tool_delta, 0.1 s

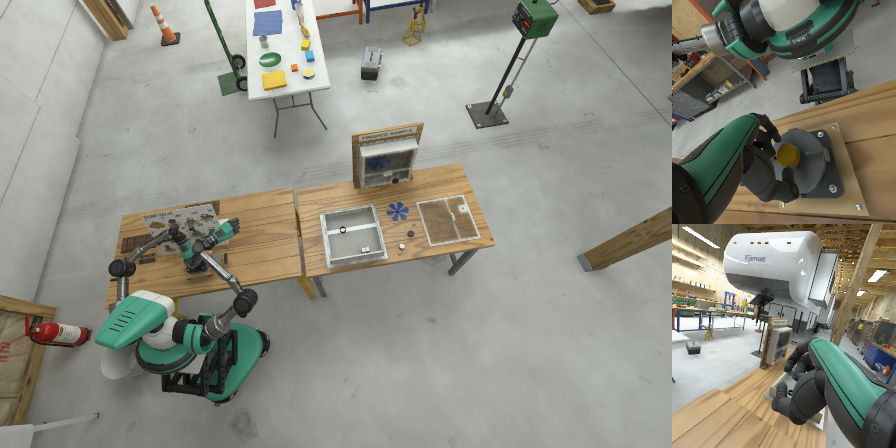R -599 1334 687, 24 73 64, 79 -53 30, 8, tips 18 31 106, 18 64 108, 6 44 74, -9 41 66, -21 39 60. L -955 1627 611, -6 100 1, -47 -4 88, 26, tips 16 -18 106, 16 -75 107, 6 -43 74, -10 -40 66, -22 -39 60. Base. Camera 1757, -6 89 45, 100 7 0

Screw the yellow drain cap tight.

R500499500t499500500i499499500m500499500r500500500l500500500 L501501501503501439501t500500500m500500500r500500500l501500499 B500500500
